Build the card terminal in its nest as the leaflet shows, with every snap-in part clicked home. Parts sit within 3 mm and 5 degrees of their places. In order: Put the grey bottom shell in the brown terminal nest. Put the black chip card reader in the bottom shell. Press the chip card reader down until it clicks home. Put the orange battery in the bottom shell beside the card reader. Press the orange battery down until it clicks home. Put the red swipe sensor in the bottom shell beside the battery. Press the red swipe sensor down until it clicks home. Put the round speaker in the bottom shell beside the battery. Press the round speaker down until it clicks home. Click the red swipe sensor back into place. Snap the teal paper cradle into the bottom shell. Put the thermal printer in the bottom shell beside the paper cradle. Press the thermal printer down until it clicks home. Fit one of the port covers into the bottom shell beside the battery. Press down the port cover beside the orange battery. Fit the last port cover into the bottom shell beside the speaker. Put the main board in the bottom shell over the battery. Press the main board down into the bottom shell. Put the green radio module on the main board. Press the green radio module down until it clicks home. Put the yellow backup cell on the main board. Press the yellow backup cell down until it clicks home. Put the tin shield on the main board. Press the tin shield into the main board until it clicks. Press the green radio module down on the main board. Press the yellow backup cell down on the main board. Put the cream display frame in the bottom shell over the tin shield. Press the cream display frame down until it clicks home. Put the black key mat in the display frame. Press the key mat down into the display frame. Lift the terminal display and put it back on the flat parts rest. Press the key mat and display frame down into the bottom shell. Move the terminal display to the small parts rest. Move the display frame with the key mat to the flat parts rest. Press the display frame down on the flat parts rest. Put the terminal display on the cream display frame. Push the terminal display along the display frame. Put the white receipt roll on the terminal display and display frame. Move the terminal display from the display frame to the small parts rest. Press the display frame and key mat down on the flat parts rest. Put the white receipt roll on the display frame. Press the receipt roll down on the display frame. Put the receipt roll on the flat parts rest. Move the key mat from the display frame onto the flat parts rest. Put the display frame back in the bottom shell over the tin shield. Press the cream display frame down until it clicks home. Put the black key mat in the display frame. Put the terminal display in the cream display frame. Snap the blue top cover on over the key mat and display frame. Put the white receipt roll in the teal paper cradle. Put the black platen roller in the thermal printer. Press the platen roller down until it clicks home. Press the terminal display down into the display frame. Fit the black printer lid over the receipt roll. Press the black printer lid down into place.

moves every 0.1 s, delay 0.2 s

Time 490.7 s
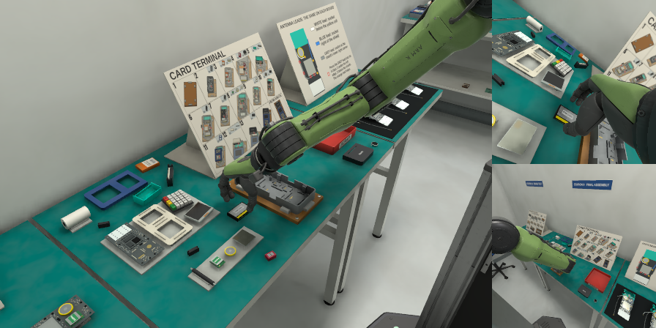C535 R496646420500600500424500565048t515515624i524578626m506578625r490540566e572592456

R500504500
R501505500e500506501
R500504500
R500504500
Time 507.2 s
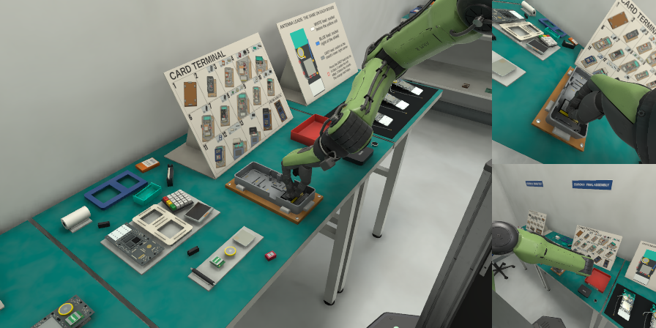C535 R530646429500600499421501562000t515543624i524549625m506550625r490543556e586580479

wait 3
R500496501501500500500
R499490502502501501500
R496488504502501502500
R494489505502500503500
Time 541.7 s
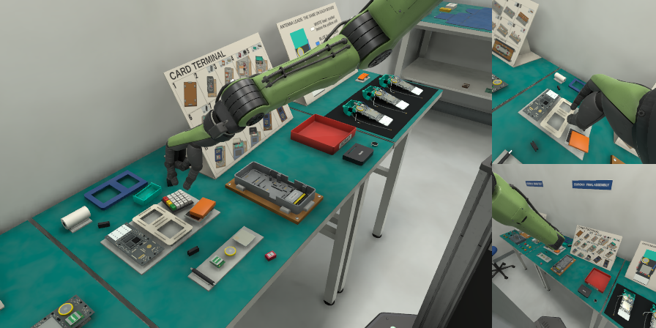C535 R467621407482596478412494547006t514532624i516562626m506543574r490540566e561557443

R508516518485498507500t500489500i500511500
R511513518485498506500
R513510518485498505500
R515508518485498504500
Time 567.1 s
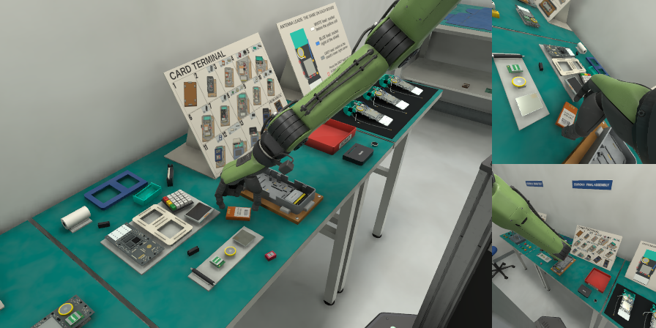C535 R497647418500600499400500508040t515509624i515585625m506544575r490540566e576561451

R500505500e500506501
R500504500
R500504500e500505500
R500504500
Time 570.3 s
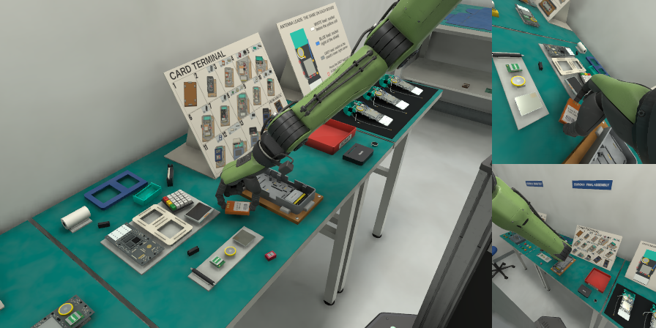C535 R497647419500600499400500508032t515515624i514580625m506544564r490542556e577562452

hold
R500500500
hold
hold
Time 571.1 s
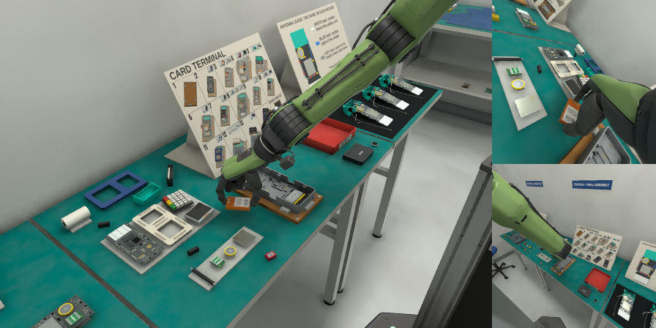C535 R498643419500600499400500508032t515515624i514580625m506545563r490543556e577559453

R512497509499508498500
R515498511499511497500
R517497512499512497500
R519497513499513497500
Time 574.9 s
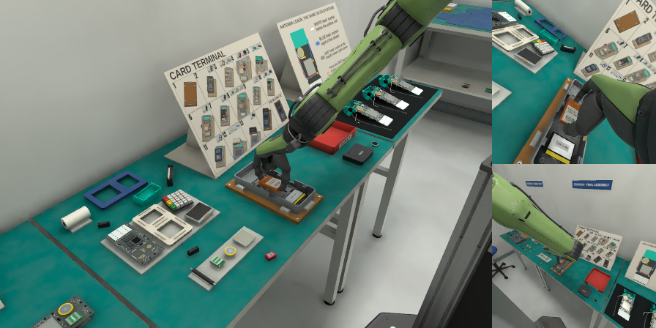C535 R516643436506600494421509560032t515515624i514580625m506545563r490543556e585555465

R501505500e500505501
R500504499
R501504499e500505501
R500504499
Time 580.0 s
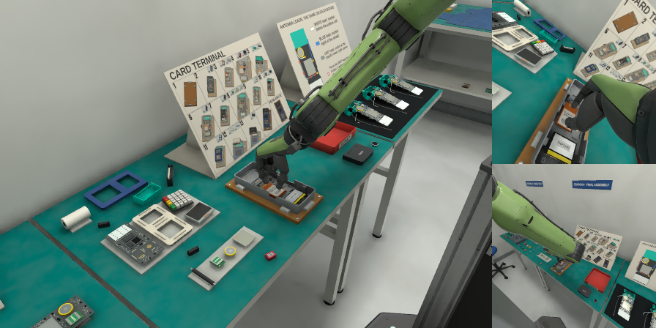C535 R516643435505600495421507561012t515527624i516565625m506543574r490540566e584557468

R500504500t500504500i500496500
R500504500t499504500i500496500
R500503499t499504500i500496500
R500502499t500504500i501496500
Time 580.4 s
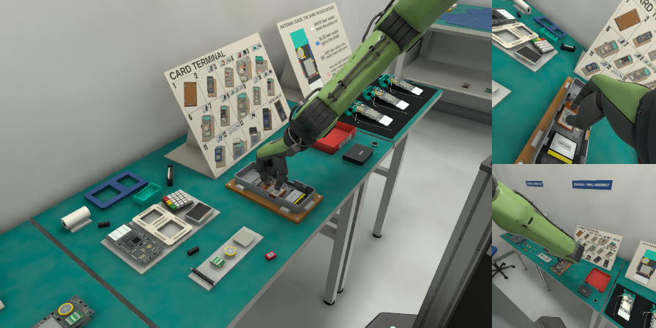C535 R516645436506600495421508561004t515532624i516560625m506543574r490540566e584558467

R500504499t500504500i500495500
Rt500504500i501494500
R500505499t500504500i501494499
R500506499t500504500
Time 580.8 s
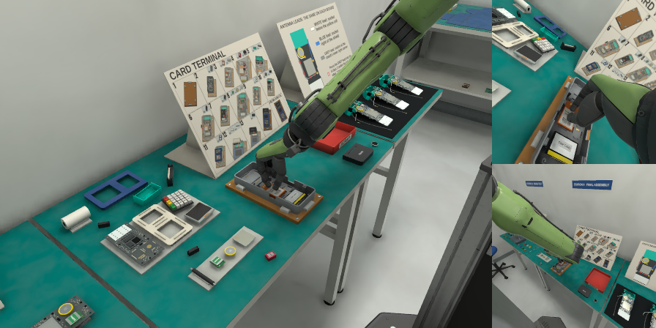C535 R516645436506600495421508561000t515537624i516557626m506543574r490540566e584559466

R501506500499500499500t500502499i500497499
R501507501t501507497i501494498m500500499r500500498
R501507501t501511496i502490497m500500497r500500497
R501507501t502512496i502490496r500500497
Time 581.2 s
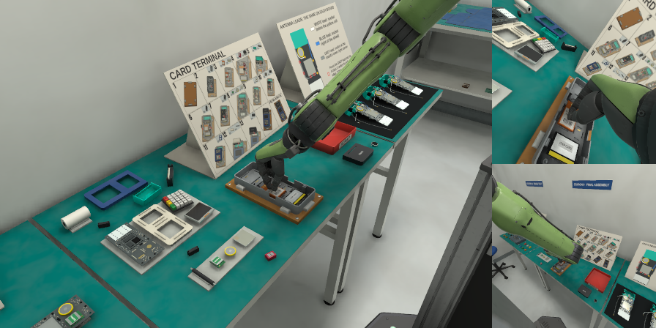C535 R516645435506600494421508561000t515539625i517551625m506543574r490540566e584559466

R501507501t501513496m500500497r500500497
Rm500500497r500500497
Rm500500497r500500497
Rm500500497r500501497
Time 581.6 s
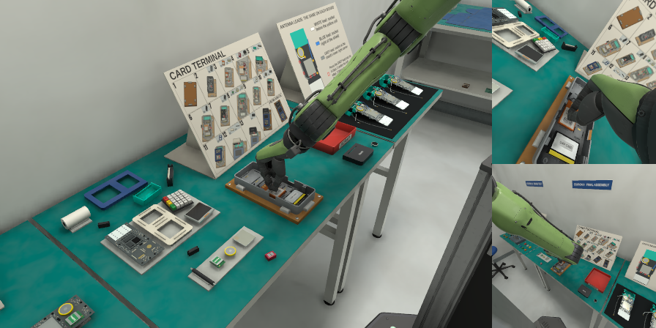C535 R516646435506600494421508561000t514538624i518548624m506543571r490541563e584559466

Rm500500497r500501497
Rm500500497r500501497
Rm500500497
Rr500501498
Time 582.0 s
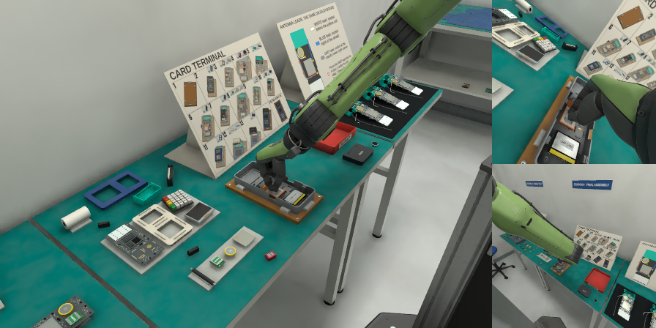C535 R516646435506600494421508561000t513539624i518548624m506543567r490541559e584559465

R499504503m500501498
R500499503501501500500r500501499
R500491503m500501499
R499480503502500502500
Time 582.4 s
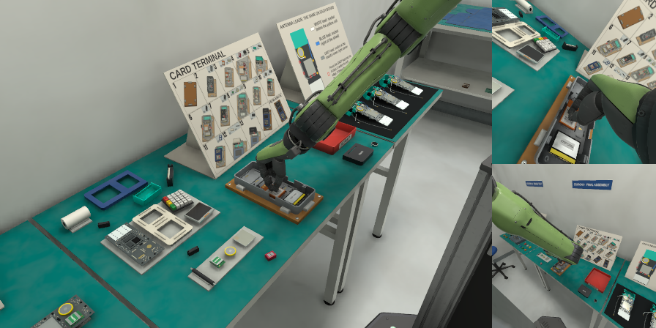C535 R516646435506600494421508561000t513539624i518548624m506544564r490543556e584559465

R501477500502499502500
R502485500
hold
R500500500500500500500
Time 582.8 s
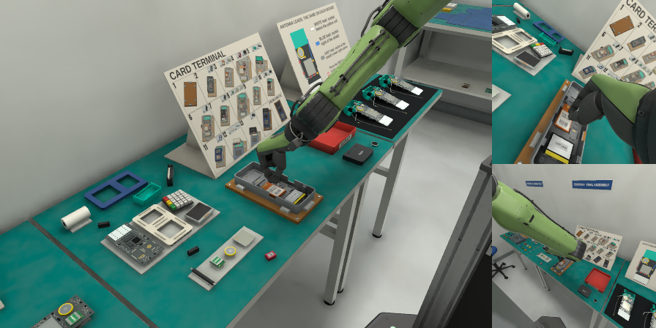C535 R516640436504600496421505561000t513540624i518549625m506545563r490543556e584555470

hold
R500500498500499500500t503511497i501491497
R500499493500496499500t503506498i500497499m500499504r500499503
R500499486500492498500t502497500i499506500m500499509r500498508
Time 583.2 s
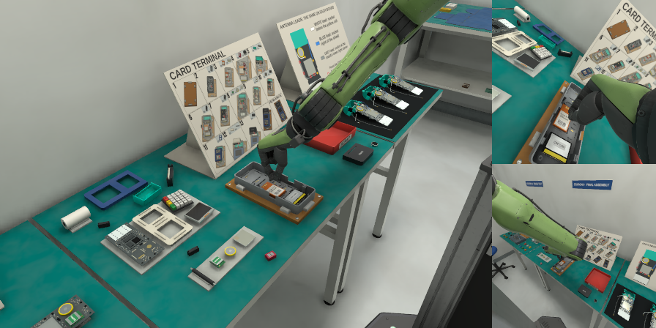C535 R517638436503600496421505561000t513540624i518549625m506545563r490543556e584555470

R500498479501488497500t502494500i498512501m500501508r500499507
R500496475501485497500t502498500i499507500m500500506r500499506
R500495474501484497500t501493500i499509500m500500504r500499504
R500495475501484498500i499506500m500500502
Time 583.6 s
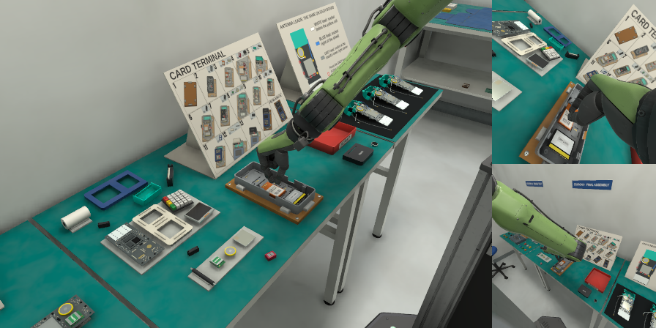C535 R517638431506600498415507553000t514537624i517554625m506544571r490541562e584557469

R500494475501484498500t500492500i499508500m500500501
R500493475502484499500
R500493475502484499500t500494500i500506500
R500493475502484499500
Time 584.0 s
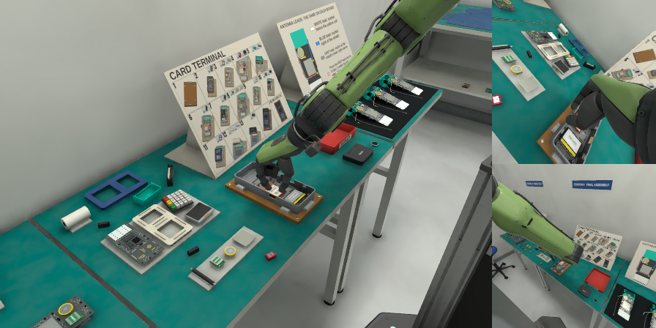C535 R518636421510600501406509532009t515530624i515564625m506544574r490540566e585560465

R499492476502484500500
R499491477502484501500
R499490477502483501500
R499490477502484501500
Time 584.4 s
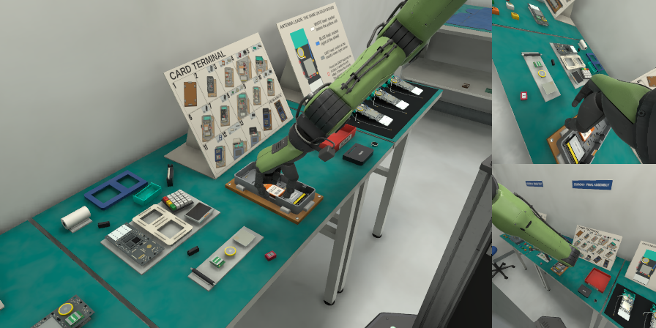C535 R518632411510599507401509510017t515525624i516569625m506544574r490540566e585563461

R499490478502484502500
R498489478503484502500
R498488478503484503500
R498487478503484503500
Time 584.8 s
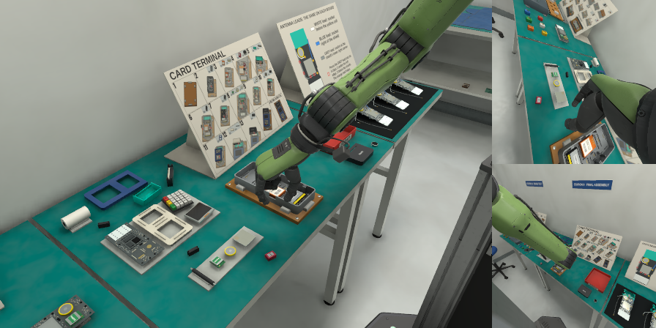C535 R518628402506599512401507486017t515524624i516569625m506544574r490540566e586566458

R498486479503485504500
R498486480503485504500
R498486480504485504500
R497487482504486505500
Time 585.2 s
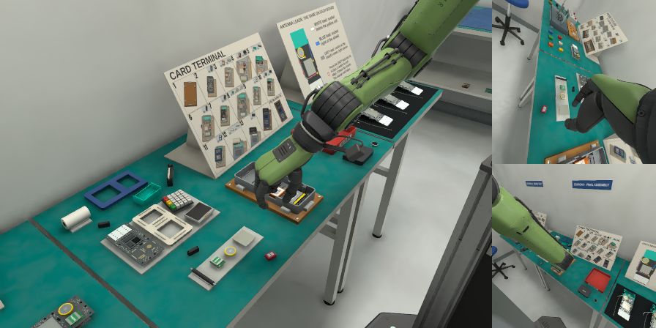C535 R517623394498599517407504464017t515524624i516569625m506544574r490540566e586568453

R498489486503489504500
R499493491502493503500
R500496495
R500499498500499501500
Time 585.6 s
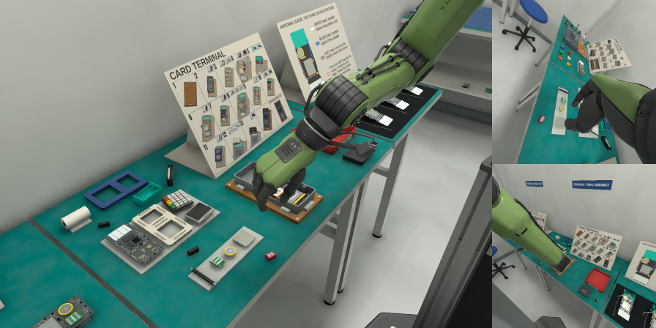C535 R516618388488597521415501447017t515524624i516569625m506544574r490540566e586570449

hold
hold
hold
hold
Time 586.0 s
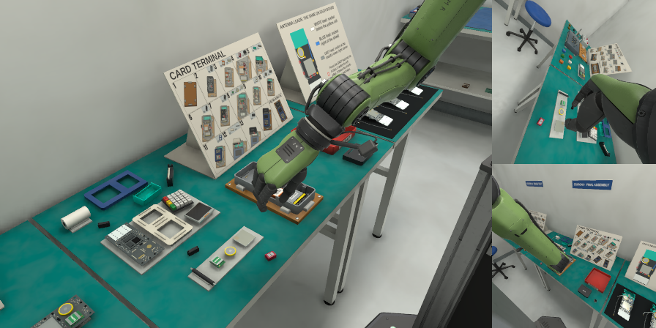C535 R516617387486597521417500444017t515524624i516569625m506544574r490540566e586571449

R500503500e500504500
R500509500e500510500
R500517500e500518500
R500524500e501522500
R500529500e502524499
R501528499e502524499
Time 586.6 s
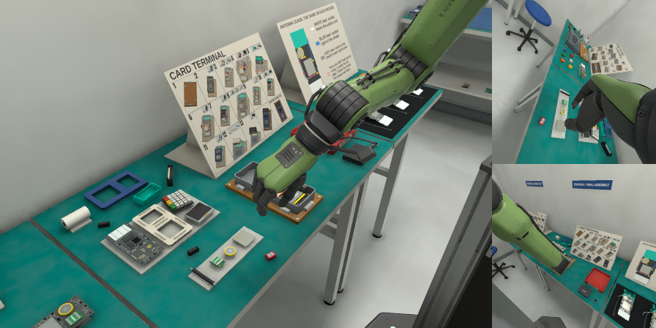C535 R516621387486597521417500444017t515524624i516569625m506544574r490540566e586575449

R501525499e501523499
R501524500e500523500
R500524500e500523500
R500523500e500523500
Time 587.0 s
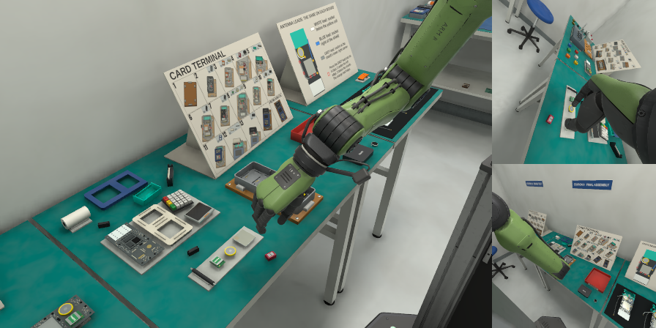C535 R516632387486597520417500444017t515524624i516569625m506544574r490540566e587585449

R500521499e499523500
R501515499e499521501
R500508500
R500502500
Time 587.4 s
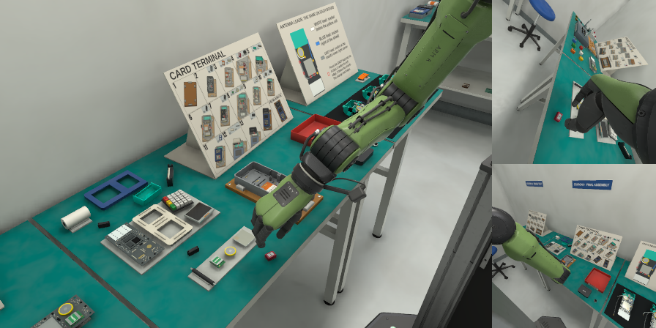C535 R516642387486597521417500444017t515524624i516569625m506544574r490540566e586595449

hold
hold
hold
R500501500500500500500i500499500
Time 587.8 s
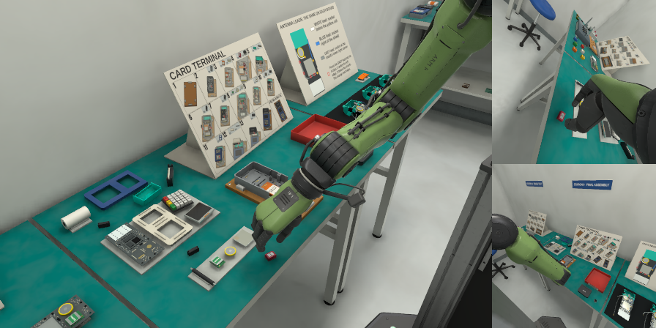C535 R516643387486597521417500444017t515524624i516569625m506544574r490540566e586598449

R500502500t500501500
R501503499t500506499i500495499m500500499r500500499
R501503499t500501500i499500500m500499500r501500500
R501502500500500500500
hold
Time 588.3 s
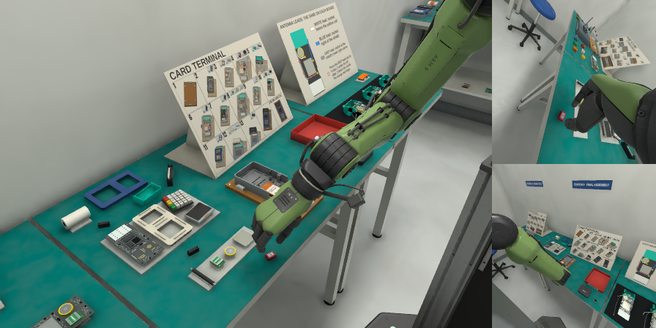C535 R516644387486597521417500444015t515526624i516568625m506544574r490540566e586598449

Rr499500500
Rr499500500
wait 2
R500501500
R500502500
R500503499e500503499
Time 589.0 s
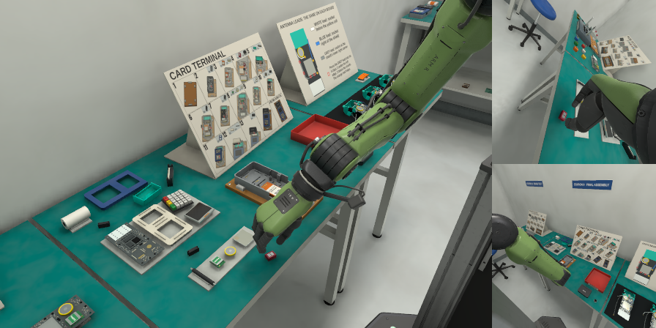C535 R516645387486597521417500444015t515526624i515568625m506543574r490540566e587598449

R500503499
R500503500e500505500
R500504500
R500505500e500505500
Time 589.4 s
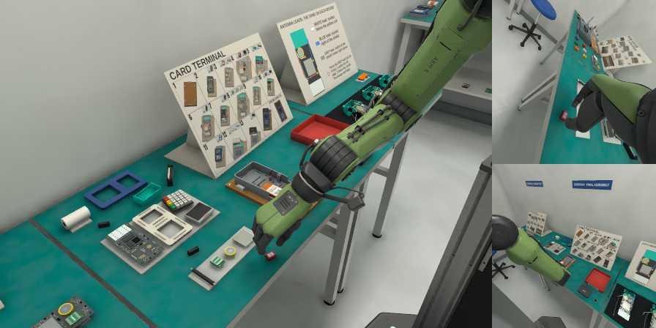C535 R516646387486597521417500444015t515526624i515568625m506543574r490540566e587599448

R500504500
R500505500e500506500
R500505500
R501505500e500506500
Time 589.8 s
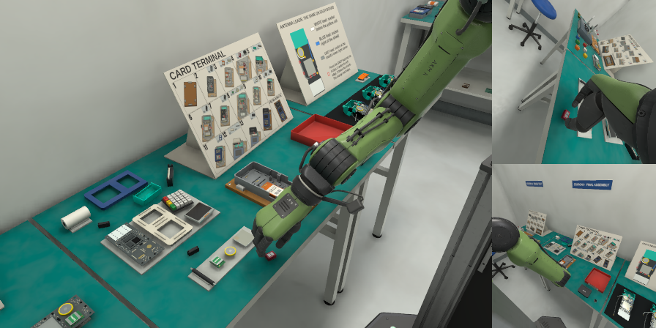C535 R516648387486597521417500444015t515526624i515568625m506543574r490540566e587600449

R501505500
R500505500e500506500
R500505499
R500504499e500506500
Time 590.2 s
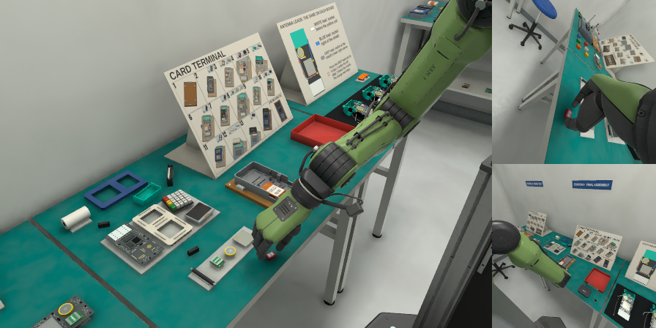C535 R516650387486597521417500444015t515526624i515568625m506543574r490540566e587603449

R500504500
R500504500
R500503500e500503500
hold
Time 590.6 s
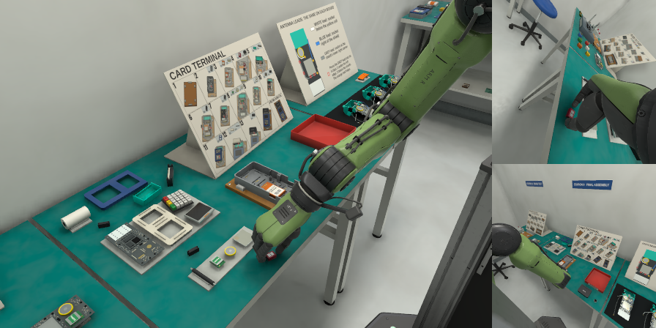C535 R516652387486597521417500444015t515526624i515568625m506543574r490540566e587605449

R500500500e500499500
hold
hold
hold
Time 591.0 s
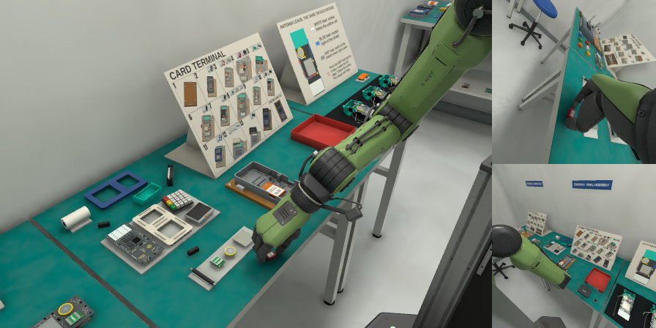C535 R516652387486597521417500444015t515526624i515569625m506543574r490540566e587605449

hold
Rt500504500i500495500
hold
Rt500504500i501494500
Rt500504500i501494500
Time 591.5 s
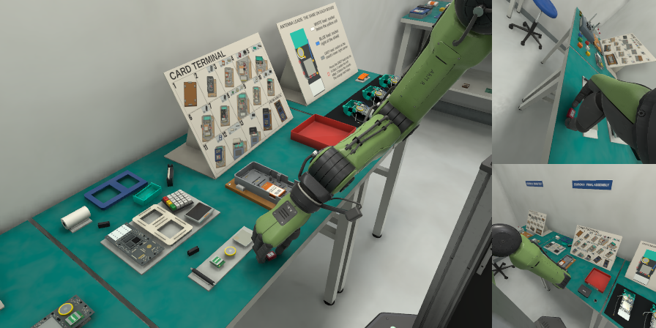C535 R516652387486597520417500444014t515526624i515568626m506543574r490540566e587605449

Ri501494500m500501500
Rt500499500i500497499
Rt500505499i501493498m500500499r500500499
Rt501511497i502489496m500500497r500500497
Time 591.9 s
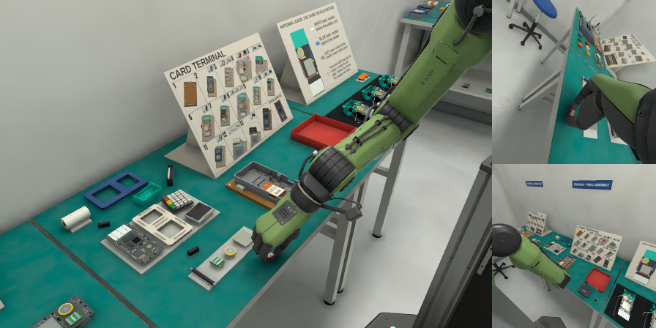C535 R516652387486597520417500444008t515530624i515563626m506543574r490540566e587605449

Rt501515495i502487495
Rt501510497i501491497m500500497r500500497
Rt501505499i501495499m500500497r500500497
R500499500i501495499m500500497
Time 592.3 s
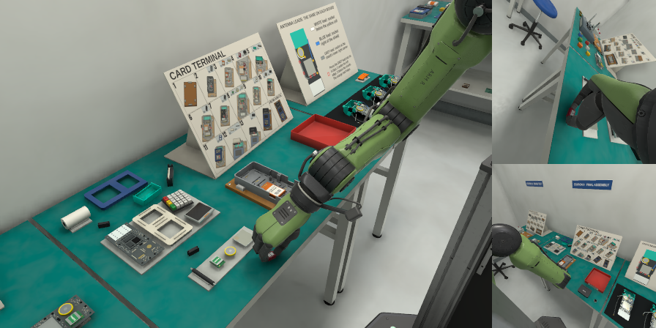C535 R516652387486597520417500444006t515531624i516561625m507544572r490540564e587605449

R500494500m500500497r500501497e500494500
R500486499m500500497e500486500
R500478499e500480500
R500474500m500500498r500501499e499478501
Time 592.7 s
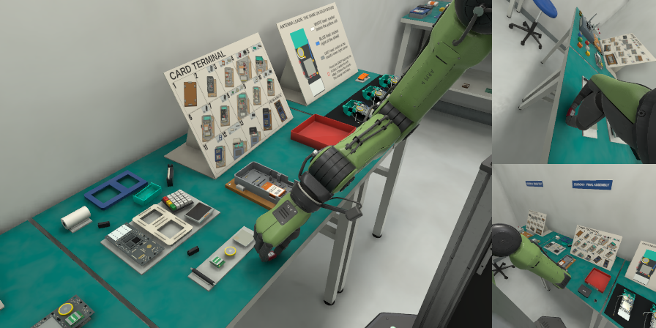C535 R516651387486597521417500444007t515530624i516561625m507544568r490541560e587604449

R500475500e499478501
R500478500e500478500
R500484500e501479499
R500491500
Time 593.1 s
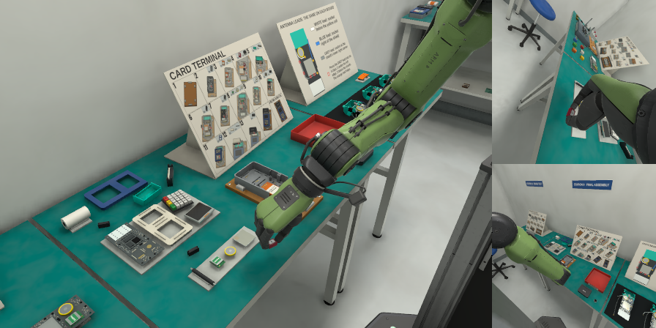C535 R516641387486597521417500444007t515530624i516561625m507544566r490542558e586595449

hold
hold
hold
hold
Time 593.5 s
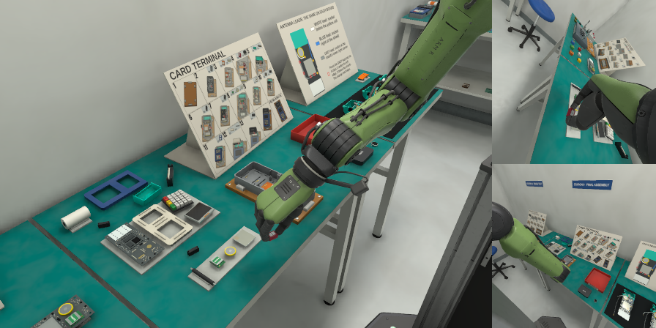C535 R516637387486597521417500444007t515530624i516561625m507544565r490542558e587590449

R501501505500503499500
R503502511500507497500
R504502519500511496500
R505502525500514495500
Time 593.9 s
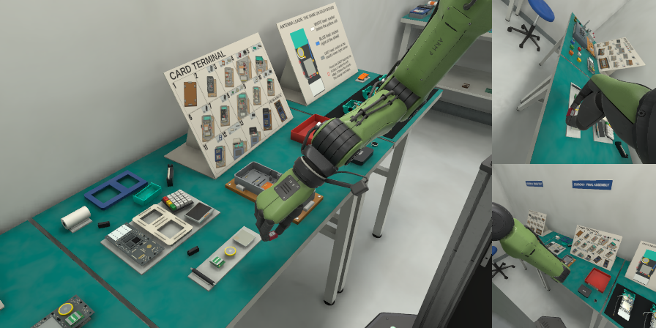C535 R516637387487597521416501445007t515530624i516561625m507544565r490542558e586590449

R506503528501516495500
R506503529501517496500
R506502529501517497500
R505501528501517497500
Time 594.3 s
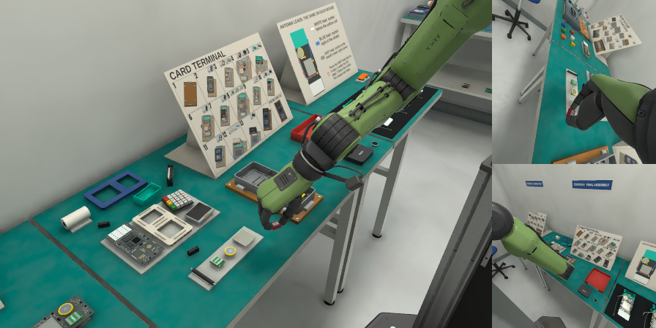C535 R518638396497597523408506462007t515530624i516561625m507544565r490542558e585587455

R504499527502517498500
R503498527502517499500
R503497527502516500500
R503496526502516501500
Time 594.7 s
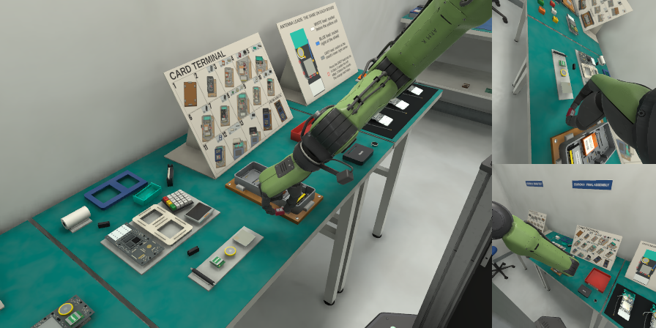C535 R520639408507597524402510486007t515530624i516561625m507544565r490542558e583582461

R503495526502517501500
R503494526503517502500
R503492526503516503500
R502491525503516504500
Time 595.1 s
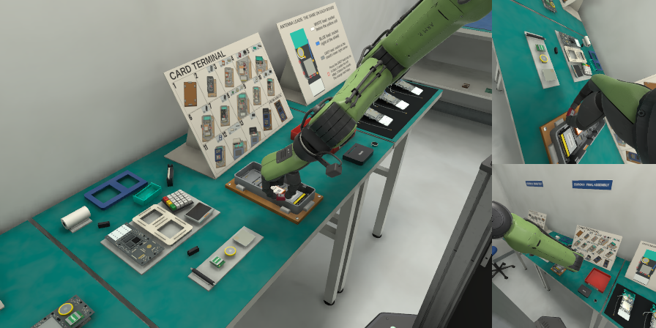C535 R521637418511596524401509510007t515530624i516561625m507544565r490542558e581576467

R501491524503516505500
R500490523503516505500t501507498i500495499
R500489523503515506500
R501489523503515507500
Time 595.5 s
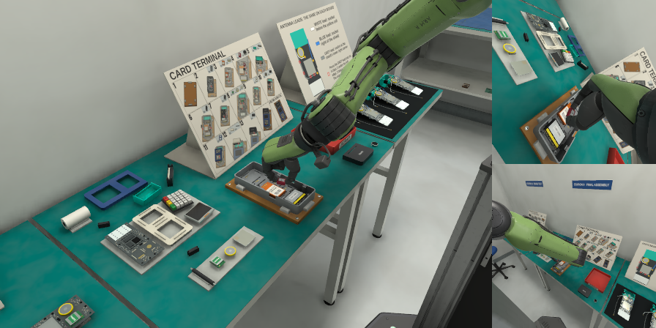C535 R522634428511596525406502533007t515530624i516561625m507544565r490542558e578571472

R501488523503515508500
R500487522503514508500
R500488518503511507500
R500491513502508505500
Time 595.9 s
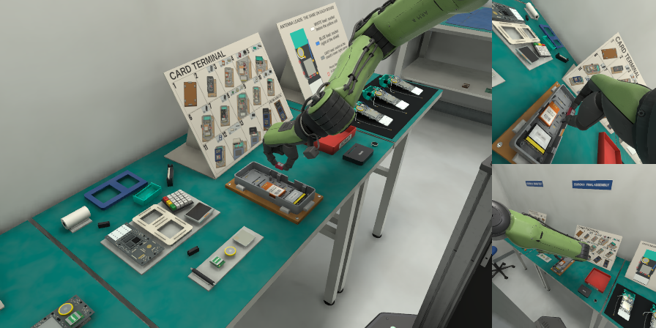C535 R521630438507596527416491553007t516531624i515562626m507544565r490542558e575565476

R500495507
hold
R500500500500501500500
R500500500
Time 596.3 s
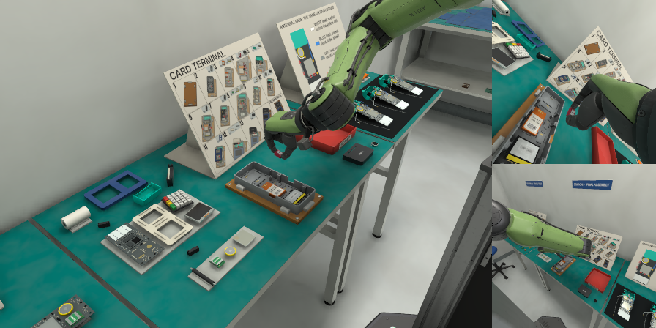C535 R520627443502596529424483562007t516531624i515562626m507544565r490542558e573561478

R500500500501500500500
hold
hold
Rt500505499i501493498
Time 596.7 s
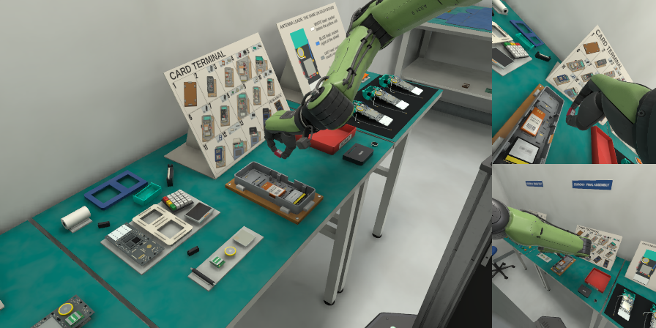C535 R520627444503596529424483563007t516531624i515562626m507544565r490542558e573561478

R500505499e499506500
R500513499e499514501
R500521499e500521500
R500525500e501524500
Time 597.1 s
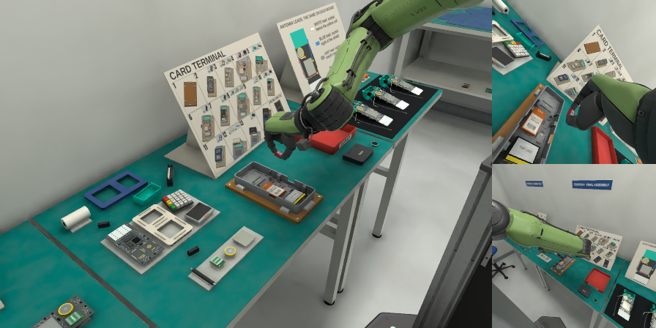C535 R520628444503596529424483563007t515531624i515562626m507544565r490542558e573561478

R500527500e502525499
R501525499e501524500
R501519499e499521500
R500510499
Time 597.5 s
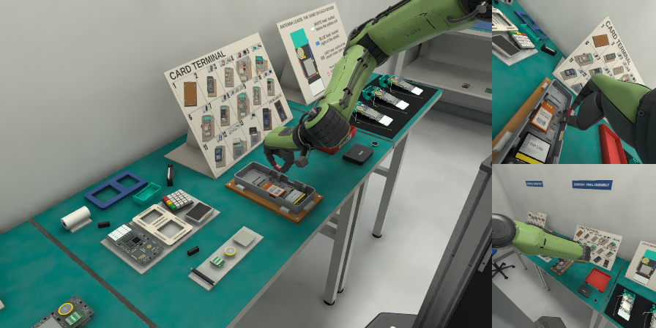C535 R520639444503596529424483563007t515531624i515562626m507544565r490542558e573571478

hold
hold
hold
hold
